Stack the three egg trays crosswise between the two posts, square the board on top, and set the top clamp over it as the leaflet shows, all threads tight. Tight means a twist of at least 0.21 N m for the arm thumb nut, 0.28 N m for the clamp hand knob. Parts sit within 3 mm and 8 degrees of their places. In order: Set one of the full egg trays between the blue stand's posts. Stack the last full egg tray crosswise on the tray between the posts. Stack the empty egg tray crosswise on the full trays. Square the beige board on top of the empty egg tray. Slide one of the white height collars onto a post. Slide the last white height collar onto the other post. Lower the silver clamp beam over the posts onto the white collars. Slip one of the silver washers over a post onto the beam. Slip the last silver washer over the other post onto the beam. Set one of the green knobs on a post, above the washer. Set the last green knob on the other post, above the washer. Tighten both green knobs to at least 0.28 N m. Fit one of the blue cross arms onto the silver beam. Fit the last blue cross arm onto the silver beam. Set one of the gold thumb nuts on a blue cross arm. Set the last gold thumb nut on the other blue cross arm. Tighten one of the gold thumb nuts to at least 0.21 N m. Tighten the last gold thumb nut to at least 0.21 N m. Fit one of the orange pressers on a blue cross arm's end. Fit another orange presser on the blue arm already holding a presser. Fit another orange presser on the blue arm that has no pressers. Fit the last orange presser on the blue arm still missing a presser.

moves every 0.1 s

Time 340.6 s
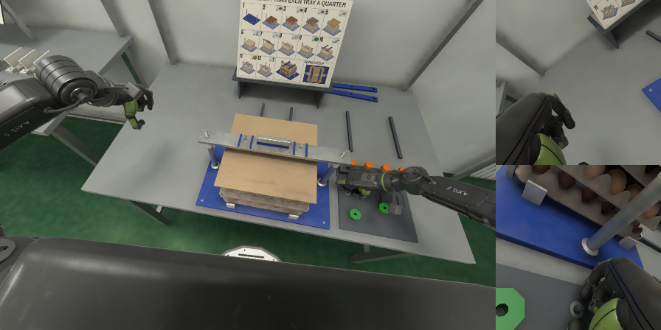C559 R598673322500600501416500554016t517525606i517568607m507544574r490540566l479539560e628574257 L424604354500600500493500400028t516483607i516423608m507457574r490460566l479461560e374562272

Rt500501501 L443499503500476500500
L450499502500479501500
Ri499501502 L464499502500485501500
L477499501500490501500
L489499500
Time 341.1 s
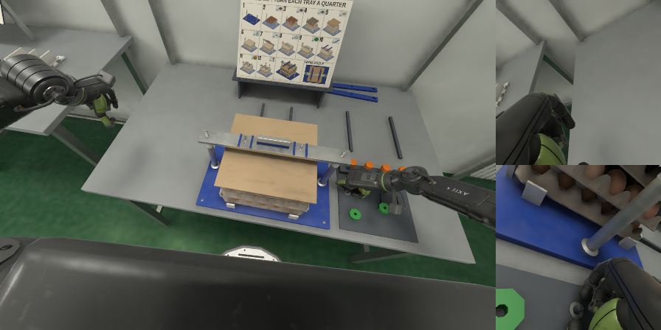C559 R598672322500600501416500554015t517526607i517568608m507544574r490540566l479539560e628574258 L403604356500600500523500403028t516483607i516423608m507457574r490460566l479460559e371556265

Ri499502501 L498499499500499500500
hold
hold
Ri499503501
Rt499499500
hold
Rt500499499 L501498499
hold
L501499499
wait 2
Rt500504501i500496501
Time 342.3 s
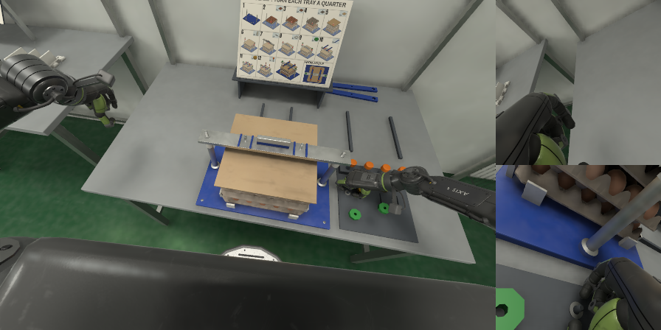C559 R598672322500600501416500554016t517525606i517568608m507544574r490540566l479539560e628575257 L404604356500600500523500403028t516483607i516423608m507457574r490460566l479460559e371556265

R500500499499500500500
R500500499i501495500
Rt501503500i501495500
Ri501495500
R500499499t500498500i500495500
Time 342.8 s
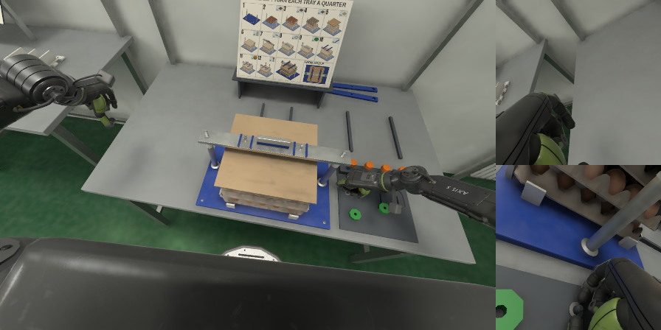C559 R597672322500600500416500554007t518530607i518562608m507544574r490540566l479539560e628574258 L404604356500600500523500403028t516483607i516423608m507457574r490460566l479460559e371556265

Rt499496500i500495500
Rt500500499i500499499
Rt500505499i500498499m500500499r500501499l500501499
Rt501507498i501497498m500500497r500500497l500500497
Rl501500497
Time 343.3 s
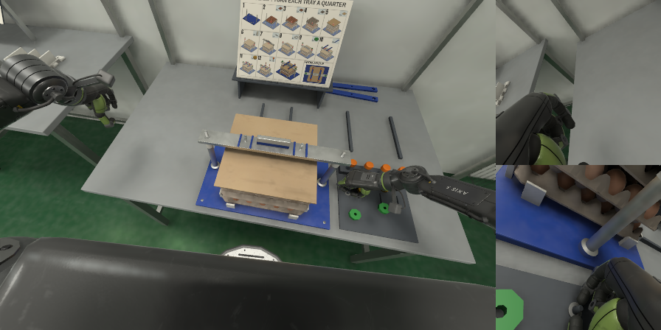C559 R597672322500600500416500554006t518530607i518560608m507544573r490540565l479539559e628574258 L404604356500600500523500403028t516483607i516423608m507457574r490460566l479460559e371556264

R500499499i501494497m500500497r500500497l501500497
Ri501495498m500500497r500500497l501500497
Rm500500497
R501500499t499503498m500500497r499500497l500500498
hold
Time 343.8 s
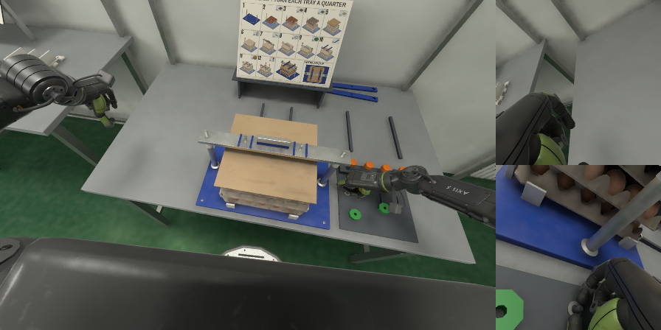C559 R597672322500600500416500554006t519531607i519560608m507544568r491540560l480539554e628574258 L404604356500600500523500403028t516483607i516423608m507457574r490460566l479460559e371556265

Rm500500497r500501497l500500498
hold
hold
R500498499m500501497r499501498l500501499
R500496499
R500494500
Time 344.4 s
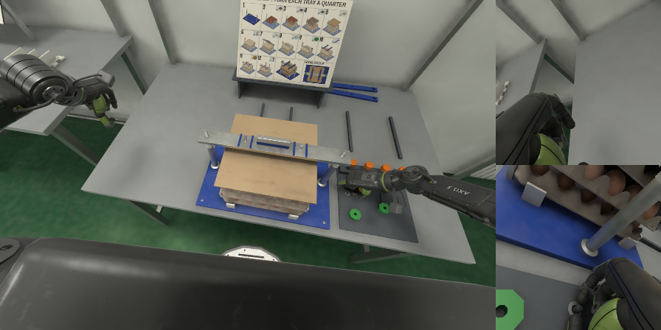C559 R597672322500600500416500554006t518531607i519560609m507545563r490541557l479540552e628574257 L404604356500600500523500403028t516483607i516423608m507457574r490460566l479460559e371556265

R500492500i501494497r500502499l500501499
R500491499
R500490499
R501490499
R500490500
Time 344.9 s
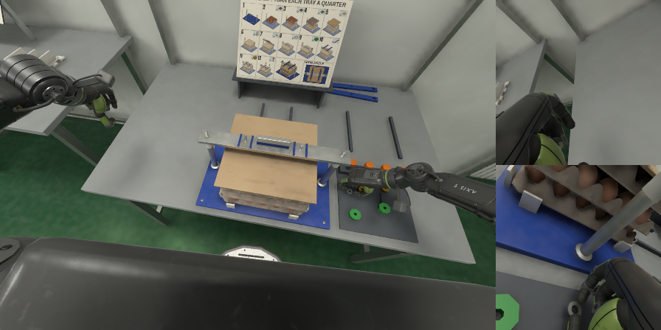C559 R598667322500600500416500554006t518531607i519560609m507545563r490543556l478541551e629571256 L404604356500600500523500403028t516483607i516423608m507457574r490460566l479460559e371556265

R500494500
R500497499
hold
hold
R500492499
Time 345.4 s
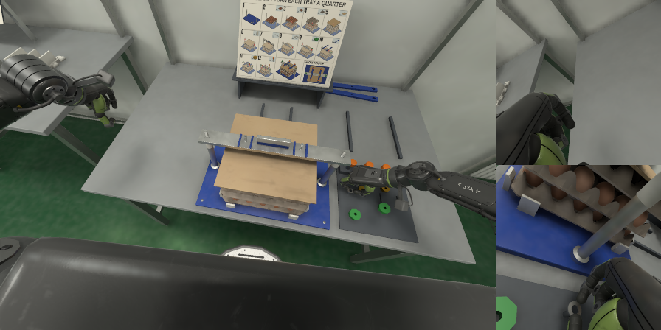C559 R597666322500600500416500554006t518531607i519560609m507545563r490543556l478541551e630570256 L404604356500600500523500403028t516483607i516423608m507457574r490460566l479460559e371556264

R501483499
R501470499
R500459499500499500500
R500448500
R500441500
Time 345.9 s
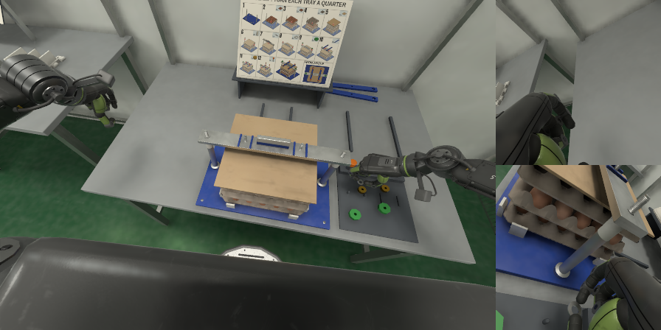C559 R598645322500600500415500553006t518531607i519560609m507545563r490543556l478541551e633561250 L404604356500600500523500403028t516483607i516423608m507457574r490460566l479460559e371556264

R499438500500499500500
R496438501
R491439504499499500500
R483443508
R470454516 L500499500
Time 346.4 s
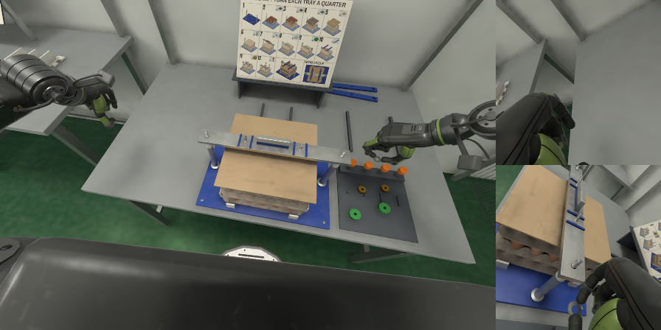C559 R592613326500600500415500552006t518531607i519560609m507545563r490543556l478541551e635552245 L404604356500600500523500403028t516483607i516423608m507457574r490460566l479460559e371556265

R459469522500499500500e494495532
R459487522
R465501518500499500500
R480511509
R494513501
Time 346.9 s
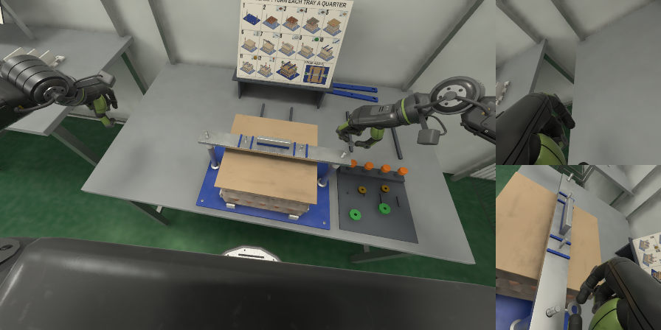C559 R575611334500600499414501551006t518531607i519560609m507545563r490543556l478541551e632553259 L404605356500600500523500403028t516483607i516423608m507457574r490460566l479460559e371556264

R500509498
hold
hold
hold
R499501497
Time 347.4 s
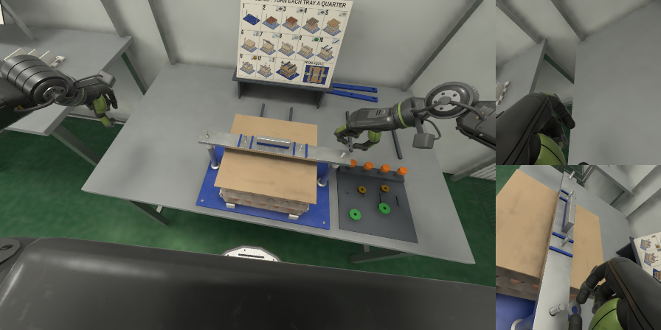C559 R575613334500600500414500551006t518531607i519560609m507545563r490543556l478541551e632553260 L404605356500600500523500403028t516483607i516423608m507457574r490460566l479460559e371556265

R498503493501500501500
R497504491t498502498i501493496l500501500
R498504491
R499502494
hold
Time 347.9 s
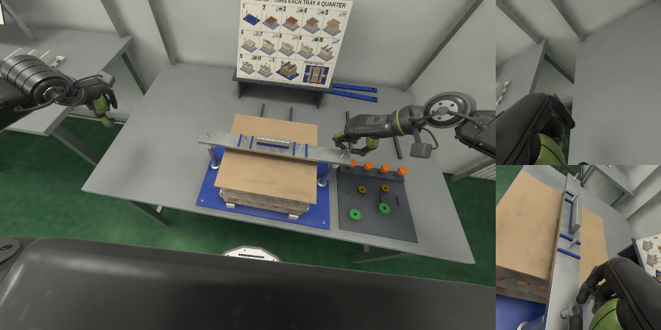C559 R574615331499600501414499551006t517531607i518560608m507545563r490543556l478542551e632554257 L404604356500600500523500403028t516483607i516423608m507457574r490460566l479460559e371556265

hold
R500500500
R499502500
R499502500
R500502500
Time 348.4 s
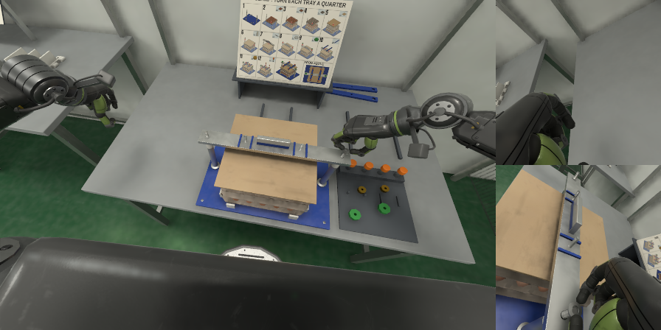C559 R573616332499600500414499551006t517531607i518560608m507545563r490543556l478542551e632554258 L404605356500600500523500403028t516483607i516423608m507457574r490460566l479460559e371556265

R500502501
R500502501
R500503499
R500504498
R500503498
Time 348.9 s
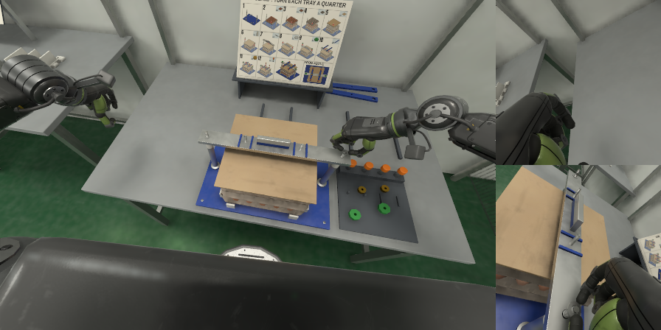C559 R573618332499600500414499551006t517531607i518560608m507545563r490543556l478542551e632555258 L404605356500600500523500403028t516483607i516423608m507457574r490460566l479460559e371556265

hold
hold
hold
hold
R500503499
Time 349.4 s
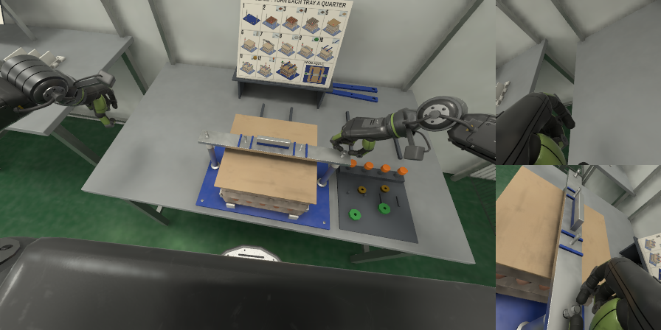C559 R573619332499600501414499551006t517531607i518560608m507545563r490543556l478542551e632555258 L404605356500600500523500403028t516483607i516423608m507457574r490460566l479460559e371556264

R500507499
R500508499500500499500
R500507499499500499500
R500504499
hold
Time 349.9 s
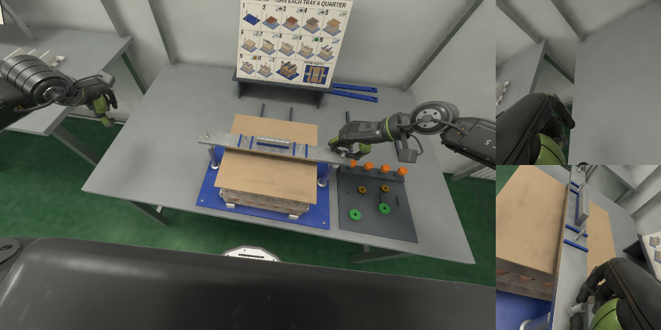C559 R573622332500600499414500551006t517531607i519559608m507545563r490543556l478542551e631556259 L404605356500600500523500403028t516483607i516423608m507457574r490460566l479460559e371556264

hold
Rt500502499i500496498
Rt500501499i500499499
R500498499t500499500i500501500
Rt500496501i500503500
R500494499t500494501i500505500
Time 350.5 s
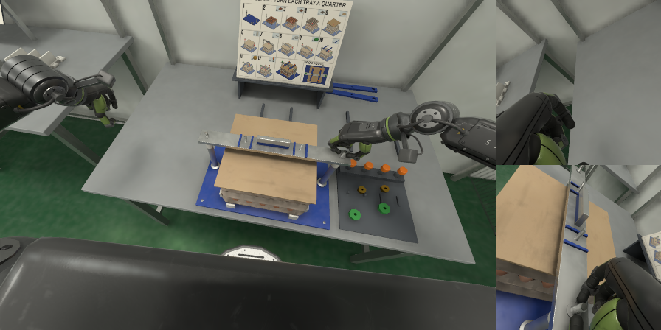C559 R573622332500600499414500551008t517530607i518560608m507545563r490543556l478542551e631556259 L404605356500600500523500403028t516483607i516423608m507457574r490460566l479460559e371556265

R501488499t500494501i499509500m500499505r500498504l501498504
R501481499t500496499m500499506r500499504l500499503
R500477499m500500507r500498507l501498506
R500479499t500500499m500500506r500500504l500499503
R500484499m500500505r500500503l500500503
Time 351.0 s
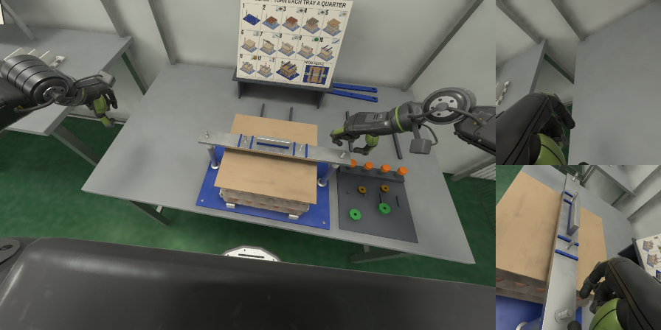C559 R573613332500600500414500551018t517524607i517569608m507544570r490541562l478540556e632554258 L404605356500600500523500403028t516483607i516423608m507457574r490460566l479460559e371556265

R501491499r500500502l500500502
Rr500500502
Rm499500501
Rr500500502l501500501
Rm500500501r500499501
Rt501498504i499504506m500500505
Rt501489513i500515515m499505523
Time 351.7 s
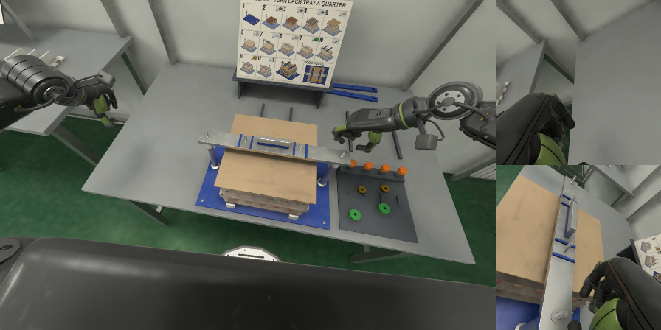C559 R574611332500600499414500551018t517524607i517570609m506544575r490540566l479540559e632553258 L404605356500600500523500403028t516483607i516423608m507457574r490460566l479460559e371556265

Rt500475517i503527517m499522542
Rt499468512i506529510m500554544
Ri505517502m501552528
Rt498488499i504509498m501540508
Rt499495499m501518500
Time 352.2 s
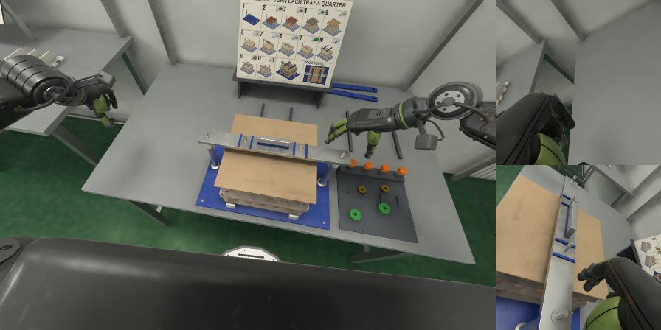C559 R574611332500600499414500551095t516490624i522603625m506598626r490540566l479540559e632553258 L404605356500600500523500403028t516483607i516423608m507457574r490460566l479460559e371556265

hold
hold
Rm500501500
hold
R500497499t500513502i500487502m500492500
R500489499500498500500t499517502i500483502m500488500
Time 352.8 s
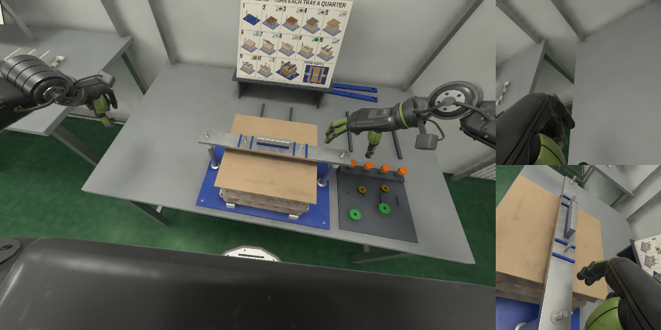C559 R573610332500600499414500550091t516494624i523599625m506602625r490540566l479540559e632553258 L404605356500600500523500403028t516483607i516423608m507457574r490460566l479460559e371556265

R504484495500496500500i500485501m500488500
R515488481500493500500t500510500i500489500m500488500
R526496465500491500500t500509499i500489500m500488500
R534505453500490500500t500509499i500496500m500488500
R537515450500489500500t500504500i500496500m500495500
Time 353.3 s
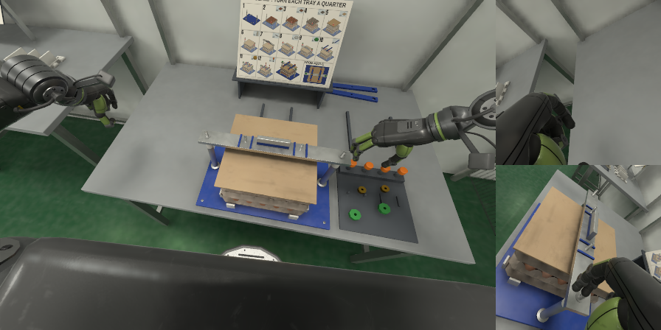C559 R585608316501600500407500537055t515512624i523582626m506583625r490540566l479540559e635551244 L404604356500600500523500403028t516483607i516423608m507457574r490460566l479460559e371556264

R534527454500488500500t500499500i500499500
R529540461499487500500t500503500i500496500m500499500
R520551473499487500500t500499500i500500499m500499500
R512560483500487500500t500505500i500498500m500497500
R505563492500488500500t500501500m500499500
